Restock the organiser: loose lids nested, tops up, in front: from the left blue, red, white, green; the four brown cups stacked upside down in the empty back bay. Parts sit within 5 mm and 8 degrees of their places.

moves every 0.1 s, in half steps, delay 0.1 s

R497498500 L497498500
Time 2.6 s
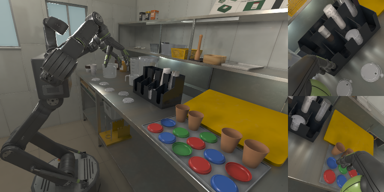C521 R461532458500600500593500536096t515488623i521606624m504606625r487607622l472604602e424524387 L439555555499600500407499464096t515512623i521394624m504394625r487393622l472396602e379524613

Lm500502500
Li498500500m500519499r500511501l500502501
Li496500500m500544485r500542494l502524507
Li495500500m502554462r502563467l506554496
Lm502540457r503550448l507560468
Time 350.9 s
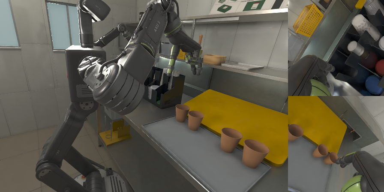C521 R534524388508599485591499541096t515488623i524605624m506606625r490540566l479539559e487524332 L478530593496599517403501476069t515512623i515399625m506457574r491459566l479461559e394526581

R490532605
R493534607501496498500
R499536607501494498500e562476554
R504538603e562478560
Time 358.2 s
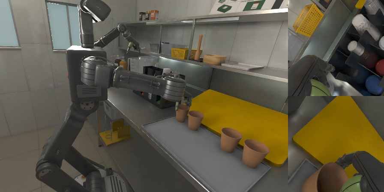C521 R567600476510598486584499554089t515494625i523599625m507597625r490540563l479540557e527543393 L478531593496599517403501476069t515512623i515399625m506457574r491459566l479461559e394527581

Ri501498500
hold
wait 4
R498490499 L507492491493500499500t500491501i500509500
R500480497 L521486483484498500500
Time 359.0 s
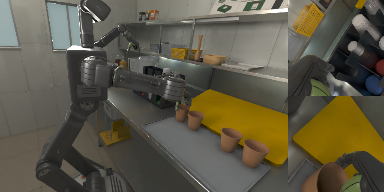C521 R567600476510598485584499554088t515494625i524597625m507597625r490540563l479540557e527543393 L478530593496599516403500476069t515511623i515399625m506457574r491459566l479461559e394526581

R500460497503502502500 L537480473476496501500t500492501i500505500
R499444494507508508500 L549476465468496502500t500494500i500501499
R499432494509514515500e503464500 L555476460462496503500i500503500
R499430494512518520500 L558482459460494502500t500494501i500507501m500500497r499500498l500499498
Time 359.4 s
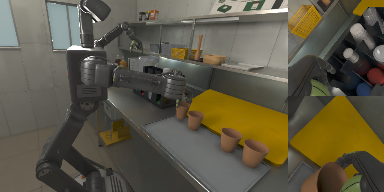C521 R566590476506599488586501550088t515494625i524597625m507597625r490540563l479540557e527538392 L487527587495600496404494474053t515500624i515408625m506457574r491459566l479461559e404518582

R498438496517522524500 L557488458462494500500t500499500i500499500m500500501r499500500l500500501
R499454494517524527500 L556492455462494500500i500498500m500500501l500500501
R498464493517524527500 L555498454460496502500e541480497
R498470493516524525500 L556504455460496502500
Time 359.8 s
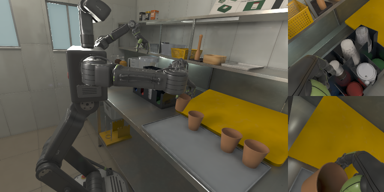C521 R566579476487599501592512536088t515494625i524597625m507597625r490540563l479540557e527534391 L499525577494594467405484473050t515498624i515409626m506457574r490460566l478461560e414513581

R498472493516526525500 L553510456462494500500
R495474493517526527500 L552518454463494501500
R493474492517524527500 L550522453462494500500
R493474492517524524500 L550526453460494502500
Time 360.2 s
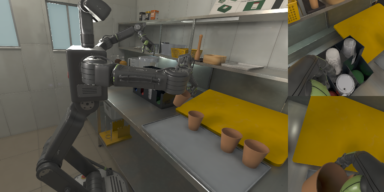C521 R565574476471595515594525523088t515494625i524597625m507597625r490540563l479540557e527534390 L510527568494583444406476475051t515498624i515409626m506457574r490459566l478461560e419513581

R493474492517524524500 L547530453460494502500
R492474494517524527500 L546532452460494502500
R489476494517524527500 L543536453462494500500
R487476494517524527500 L542538451462496500500
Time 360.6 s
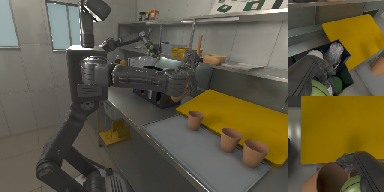C521 R563567476457583536590542509088t515494625i524597625m507596625r490540563l479540557e527535387 L522534556496560420408467480051t515498624i515409626m506457574r490459566l478461560e427519581

R485476493517524527500 L540540450462496500500e527528498
R485478493517524524500 L540542447462494503500
R484480495517524524500 L541544443465494503500
R483480496517524527500 L541544436466494501500e534560496
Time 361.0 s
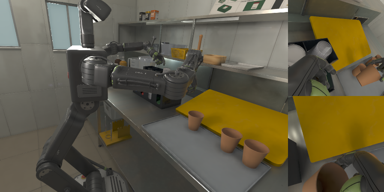C521 R560563476452571552583556501088t515494625i524597625m507596625r490540563l479540557e526537384 L530542546498538407409461487051t515498624i515409626m506457574r490459566l478461560e431524581

R480482497517524527500 L540544422472496500500
R478482498518524525500e499508492 L536540416482498501500e537560489
R477484500518524525500e493512477 L526526426490498500500e533540488
R476486498517524527500 L515514446
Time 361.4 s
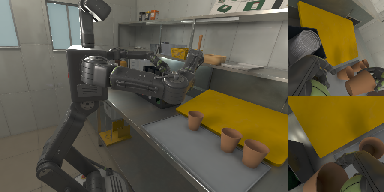C521 R556558477451551571568573495088t515494625i524597625m507596625r490540563l479540557e524540378 L539551528500517401410458493051t515498624i515409626m506457574r490459566l478461560e440538579

R473486502517524527500 L505504471
R472488506518524525500
R474490507517524524500
R473494509516524525500
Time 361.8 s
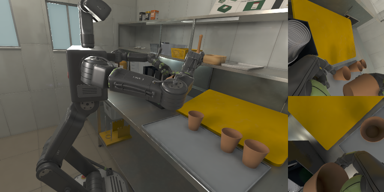C521 R551555478457531585552585495088t515494625i524597625m507596625r490540563l479540557e522543373 L541553523500516401410458493051t515498624i515409626m506457574r490459566l478461560e441538578

R473494512517524527500 L498498499
R472496516517522527500
R473496522515520522500
R476496527513518518500
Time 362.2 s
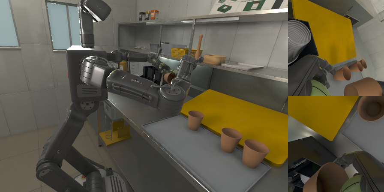C521 R547554481467515593536593497088t515494625i524597625m507596625r490540563l479540557e521547371 L541553523501516401410458493051t515498624i515409626m506457574r490459566l478461560e441538578

R480498528510514513500
R486498524505508507500
R492498514503502502500
hold
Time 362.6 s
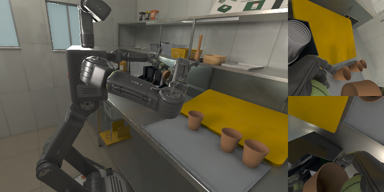C521 R543553487476505597526597501088t515494625i524597625m507596625r490540563l479540557e521549372 L541553523500516401410458493051t515498624i515409626m506457574r490459566l478461560e441538578

R500498497500500500500
hold
hold
hold
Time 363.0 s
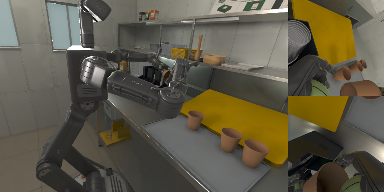C521 R543553488476505597526597502088t515494625i524597625m507596625r490540563l479540557e521549372 L541553523500516401410458493051t515498624i515409626m506457574r490459566l478461560e441538578

L497498498
hold
L497496498
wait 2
L497498498
L496500492500498500500
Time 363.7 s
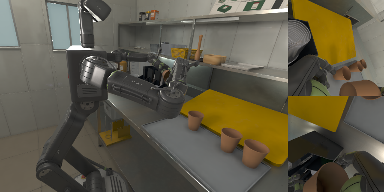C521 R543553488476505597526597502088t515494625i524597625m507596625r490540563l479540557e521549372 L540553523500516401410458493051t515498624i515409626m506457574r490459566l478461560e441538579

L493506479497496500500
L492510465496494499500
L489512456496492499500
L492508455498492499500
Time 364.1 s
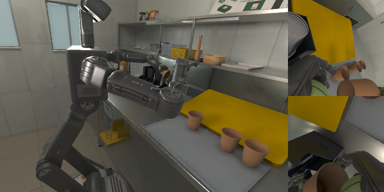C521 R543553488476505597526597502088t515494625i524597625m507596625r490540563l479540557e521549372 L539555517505514401410458490051t515498624i515409626m506457574r490459566l478461560e439539579

L498504460
L502498468
L503498474
L501498483
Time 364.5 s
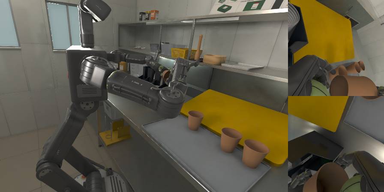C521 R543553488476505597526597502088t515494625i524597625m507596625r490540563l479540557e521549372 L540555510507514401410458488051t515498624i515409626m506457574r490459566l478461560e440539579

L499498492
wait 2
Lt500495500i500504500
hold
Lt500495500i500504500
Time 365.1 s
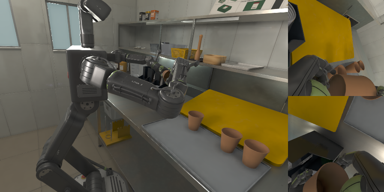C521 R543553488476505597526597502088t515494625i524597625m507596625r490540563l479540557e521549372 L540555509507514401410458488047t515496624i515411626m506457574r490459566l478461560e441539578

Lt500495500i500504500
Lt500495500i500504500
Lt500496500i500504500
Lt500496500i500504500
